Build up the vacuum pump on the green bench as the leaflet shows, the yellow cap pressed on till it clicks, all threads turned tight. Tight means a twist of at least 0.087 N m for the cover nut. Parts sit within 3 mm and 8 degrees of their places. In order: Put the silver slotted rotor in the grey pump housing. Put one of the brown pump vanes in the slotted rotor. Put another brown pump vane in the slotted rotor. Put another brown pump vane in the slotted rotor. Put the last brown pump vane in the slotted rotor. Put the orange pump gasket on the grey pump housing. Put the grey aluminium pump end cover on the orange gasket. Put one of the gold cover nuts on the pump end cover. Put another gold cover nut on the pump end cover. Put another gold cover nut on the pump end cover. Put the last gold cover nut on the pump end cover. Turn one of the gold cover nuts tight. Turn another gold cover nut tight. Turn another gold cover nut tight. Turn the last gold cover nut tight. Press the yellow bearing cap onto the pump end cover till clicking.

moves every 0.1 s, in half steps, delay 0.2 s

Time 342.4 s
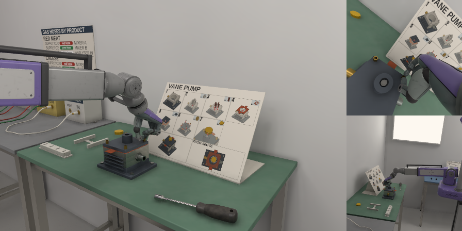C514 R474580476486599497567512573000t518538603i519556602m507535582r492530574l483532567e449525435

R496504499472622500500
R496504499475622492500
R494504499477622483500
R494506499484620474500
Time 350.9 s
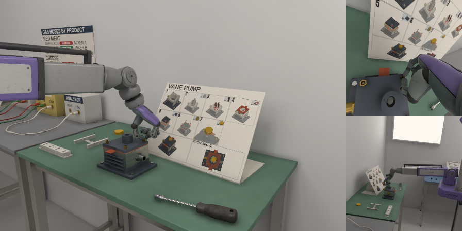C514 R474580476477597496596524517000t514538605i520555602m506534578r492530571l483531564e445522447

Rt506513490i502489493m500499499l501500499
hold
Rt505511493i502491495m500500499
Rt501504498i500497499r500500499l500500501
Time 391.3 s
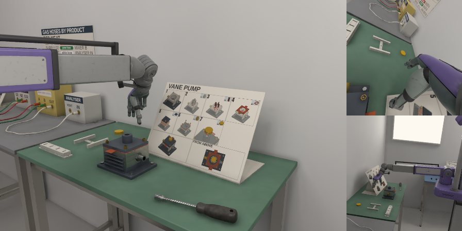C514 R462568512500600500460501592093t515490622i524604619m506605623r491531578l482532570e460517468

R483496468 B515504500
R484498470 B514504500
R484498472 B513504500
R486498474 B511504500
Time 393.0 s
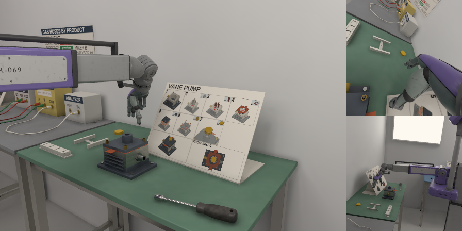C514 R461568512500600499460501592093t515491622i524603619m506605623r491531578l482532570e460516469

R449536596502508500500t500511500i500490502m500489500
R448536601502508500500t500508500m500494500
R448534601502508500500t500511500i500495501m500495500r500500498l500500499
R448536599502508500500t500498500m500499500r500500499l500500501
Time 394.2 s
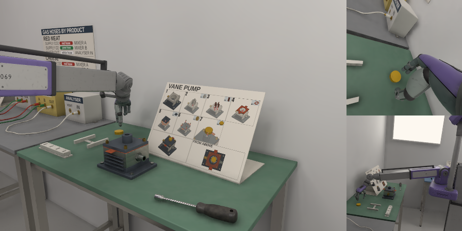C514 R435588566500600499474501597048t516518622i523581624m506581623r491531577l482532569e436533516

hold
Rt500498500
hold
R500508498
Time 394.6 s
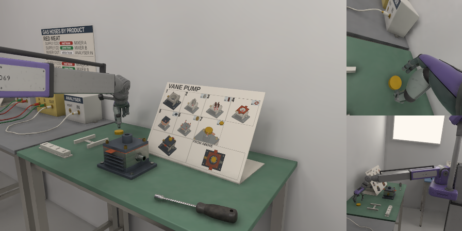C514 R433591570500600499476501597059t515510622i523585623m506585623r491531578l482532570e434536520

R498528498502498502500
R496544501
R498546500
R500532498
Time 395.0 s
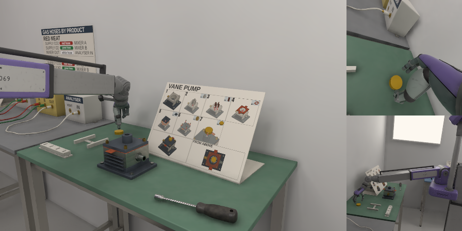C514 R432593570500600500476500597060t515510622i524586623m506585623r491531578l482532570e434538520

R499516496
hold
hold
hold
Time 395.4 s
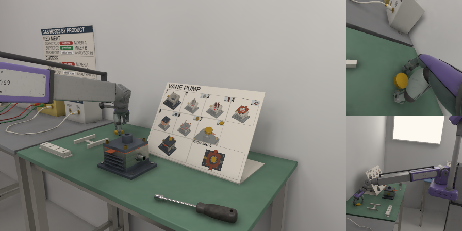C514 R432600570499600500475499597060t515510622i524586623m506585623r491531578l482532570e434544520

Rt500501500i500496500m500498500
Rt500504500i500493500m500495500
Ri500493500
Rt500504500i500494500m500495500
Rt500503500i500494500m500495500
hold
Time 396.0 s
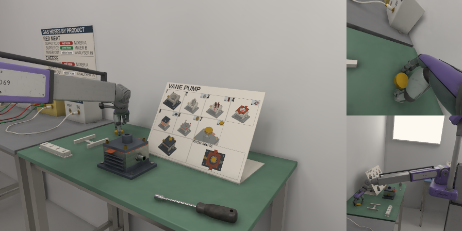C514 R432600570500600500475499597053t515512622i523580623m506581623r491531578l482532570e434544520

Rt500503500i500496500m500496500
Rt500503500i500496500m500496500
Rt500503500i500496500m500496500
Rt500504500m500496500
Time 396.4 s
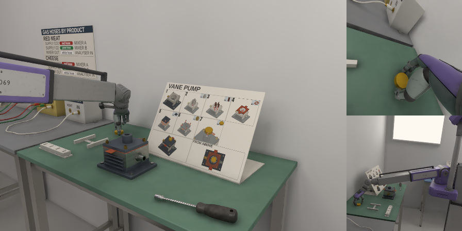C514 R432600570500600500475499597045t515515622i523574623m506576623r491531578l482532570e434544520

Rt500504500i500499500m500496500
Rt500499500i500502500m500496500
Rt500502500i500501500m501500500
Rt500507499i500497500m500498499r500500498l500500499
Rt501513498i500494500m500497499r500499496l501499497
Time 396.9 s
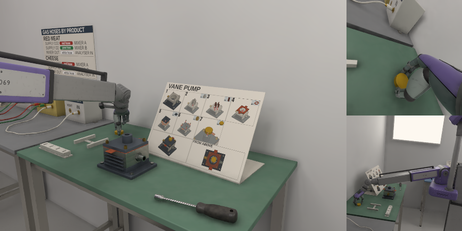C514 R432600570500600500475499597039t515517622i524572623m506571623r491531578l482532570e434544520

Rt500508499i500497500m500497499l502499496
R500496498t500508499i499496499m500495499r500499496
R500486498t500509499i499495499r500499496l502500496
R500474498r500499496l501499496
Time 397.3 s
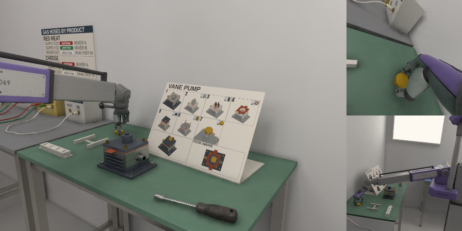C514 R432600570500600500475499597037t515519622i524571623m506572623r492531575l482531567e434544520

R500460498t501509498r500499496l501499496
R500456498r500499496l501500497
R500468498
Rr500499496l501501498
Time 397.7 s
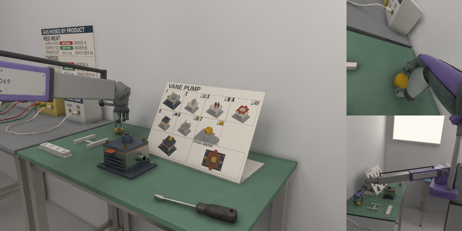C514 R432596570500600501475499597037t515519622i524571623m506571623r492529572l483530563e434541520

hold
Rr500500496l500500498
hold
R502480498
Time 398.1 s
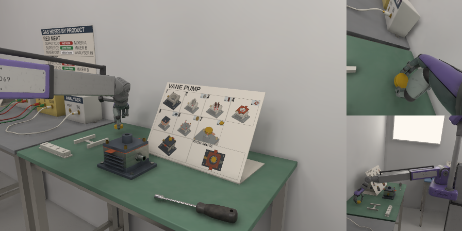C514 R432593570500600500475499597037t515519622i524571623m506571623r492528568l484531559e434538520

R502454498r500500497
R501422494
R501398490500502500500
R508392473
R516404445498500498500t501510498m500495498
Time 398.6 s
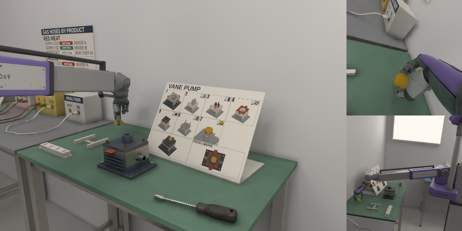C514 R432585570500600501475499597037t515519622i524571623m506571623r492529566l483530558e434532520

R524430416496500499500t501511498m500494498
R531460394494500499500t501512498i499494499m500493498r500501498l501501500
R536482384
R535496380494500499500
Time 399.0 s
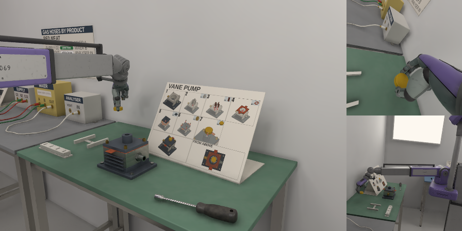C514 R435568561500600500476500597037t515519622i524571623m506571623r492529565l483530558e435516512

R535498380494500499500t501513497r499500498
R535500380494500499500
R535500380494500499500
R535500380494498499500
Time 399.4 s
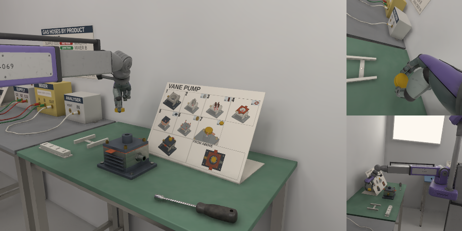C514 R441566540501600497476504597037t515519622i523570623m506571623r492529565l483531557e439513492

R535500380492498499500
R535500380
R535500380492500499500
R535500380
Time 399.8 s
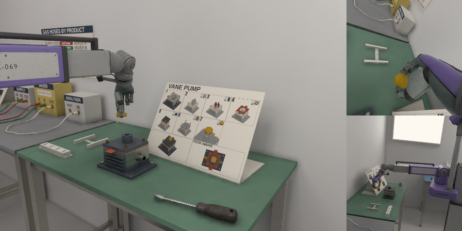C514 R447566517502600494476507597036t515519622i523570623m506571623r492529564l483531557e444513473

R535500380492500499500
R535500380
R533502392494500499500
R528504411494500499500
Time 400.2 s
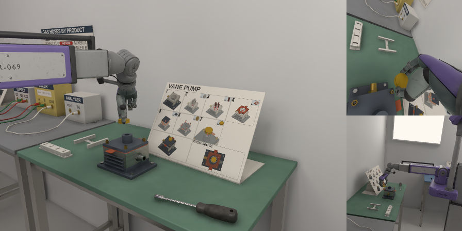C514 R454566494502599490476510597036t515519622i523570623m506571623r492529564l483531557e447512454

R520506441
R510504470
hold
hold
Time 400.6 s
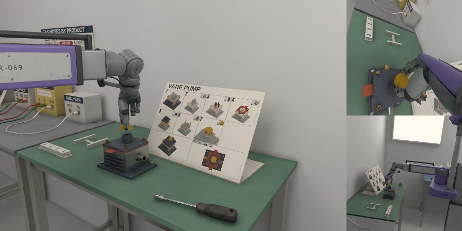C514 R459566477502599487476513596036t515519622i523570623m506571623r492529564l483531557e450512440

hold
hold
hold
R502500498
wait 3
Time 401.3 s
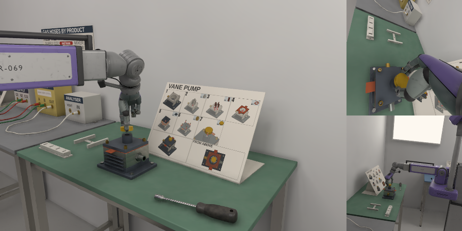C514 R459567476503599486476514596036t515519622i523570623m506571623r492529564l483531557e450512439

R500504498
R498508498500500498500
R498512498
R500510498
R500508498
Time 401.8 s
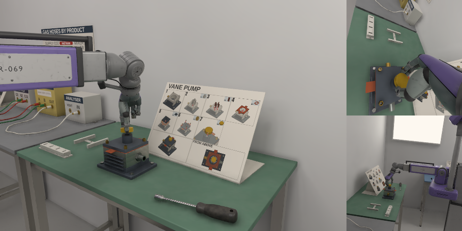C514 R459568476503599486476514596036t515519622i523570623m506571623r492529564l483531557e450513439

R500504498
R501502496
R501500494
R503500492
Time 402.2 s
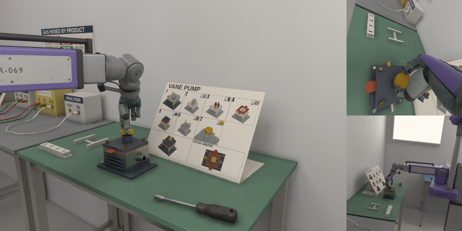C514 R459570476503599486476514596036t515519622i523570623m506571623r492529564l483531557e450515440

R501500492502500500500
R503500492508500501500
R503500492513500504500
R503500492517500506500
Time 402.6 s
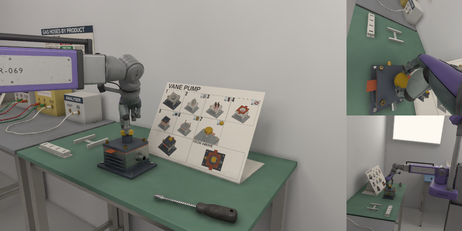C514 R459570476503599487476513596036t516520622i523571623m507572623r492529564l483531557e450515439

R501502494517500504500t500511498i500493499m499492498
R501502496512500502500
R500502498
hold
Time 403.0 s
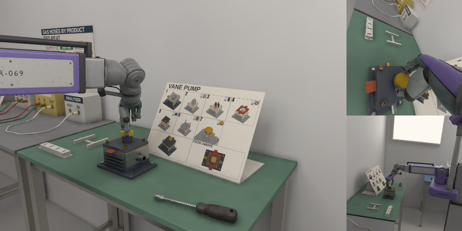C514 R459570475501600496476504597036t516520622i524571623m506572623r492529564l483531557e451517434

hold
hold
Rt501516497i499493499m500491497r500500499l500500501
Rt502527492i498487498m500485495l500500502
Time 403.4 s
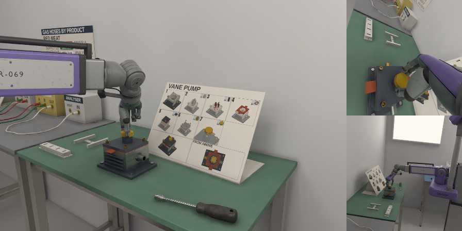C514 R459571475501600499476501597036t515519622i524570623m506571623r492529564l483531557e451518433

R500504498t504536486i497482495m500480492
R500508498t504536486i497481495l501500501
R500512498t504537485i498480494m499478491
R502512498t503537485i498480495l501500500
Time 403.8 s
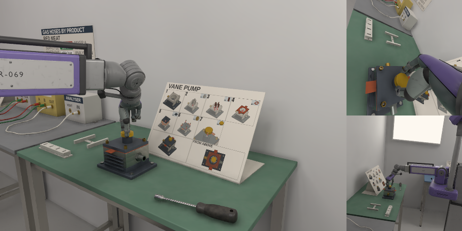C514 R459571475501600499476502597034t516521622i524569623m506571623r492529565l483531557e451518433

R502512498t502530490i498485497m499482494r500500498
R502514498l501500500
R502514498t503534488i497483496m500480493
Rt503537485i497481495m500478492
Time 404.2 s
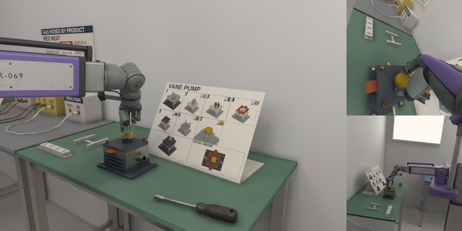C514 R459573475500600499476501597034t516521622i525569623m505571623r492529564l483531557e451520433

hold
Rt503538484m500480492
hold
R502510500
R502504500
R502498498
R502494498
R502492498
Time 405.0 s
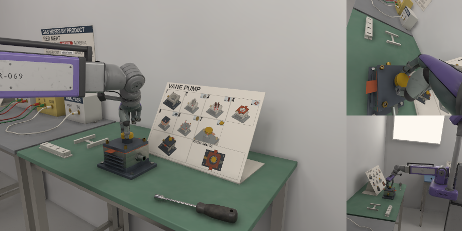C514 R459573475501600499476501597034t516521622i525569623m506571623r492529564l483531557e451520433

hold
hold
R502494498500498500500t502529490i497485497m499484495
Rt501510498i499495499m500495499r500500499
R502494498500498500500t500499500i500501500m500501500r500500499l499500500
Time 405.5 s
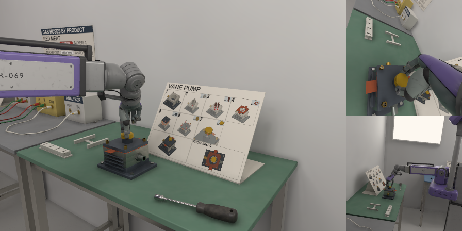C514 R459572475500600499476501597034t516521622i525569623m507571623r492529564l483531557e451519433

R500496498500498500500r499500500l499500500
R500496498500496500500t499500500r499500500l501500500
R500492498t499500500i500500499m500500499r500500501l501500500
R502468498500502500500t500498500i500502500m500503500r501500500
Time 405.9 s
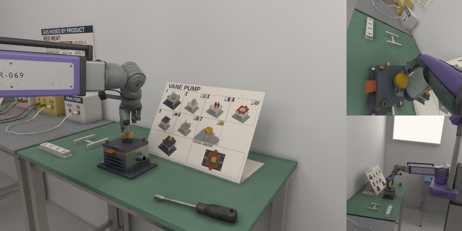C514 R459572475500600499475501597038t517519622i525572623m506573623r492529564l482531556e451519433

R506438497500506500500t499495499i500507500m500507500r500500503l500500502
R529414488502512500500t499493499i499510500m500510500r499501506l500500508
R551408478502518500500t499493500i499511500m500511500l500499508
R559416477502518500500t500495500i499508500m500507500l500501507
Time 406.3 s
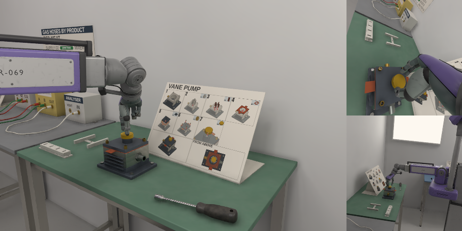C514 R460567475501600499475501597043t516517622i525574623m506576623r493529565l483531557e451515433

R550432481502516502500t500497500m500503500r500501503l500501503
R529460488t500499500r500501503l500501503
R513484492500504500500r500501503
Rr500501503l500501502
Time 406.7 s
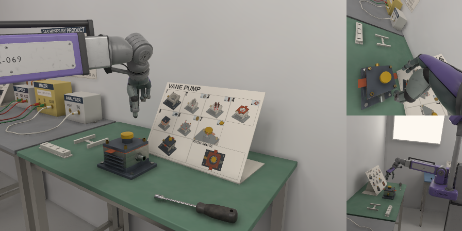C514 R469551472500600500485500599061t515510622i524585623m507586623r492530572l482531564e457502429

Rr500501503l500501502
R500498500l500501502
Rr500500502l500501504
hold
hold
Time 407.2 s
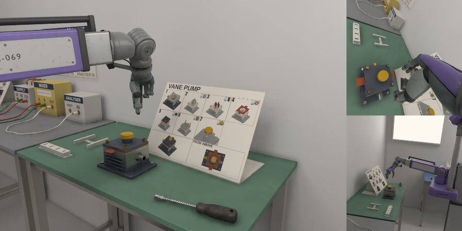C514 R471549471500600500487500599061t515510622i524586623m507586623r492532577l482532568e458501429

R498498500
hold
R500498498
hold
hold
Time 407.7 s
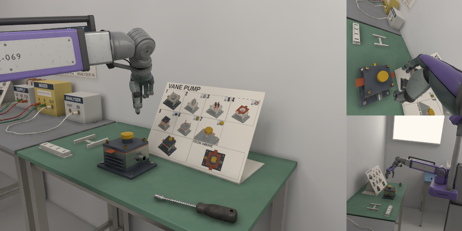C514 R470549472500600500487500599061t515510622i524586623m507586623r492531578l482533570e458501429

hold
hold
hold
hold
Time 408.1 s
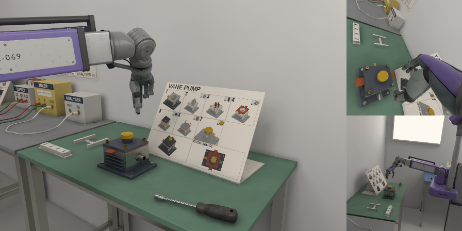C514 R471549471500600500487500599061t515510622i524586623m507586623r492531578l482533570e458501429

hold
hold
hold
hold
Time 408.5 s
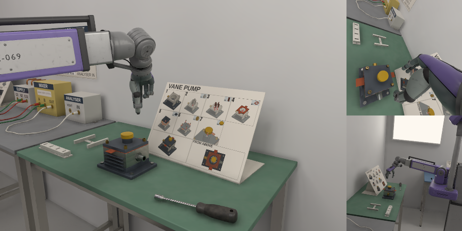C514 R470549471500600500487500599061t515510622i524586623m507586623r492531578l482533570e458501429

done
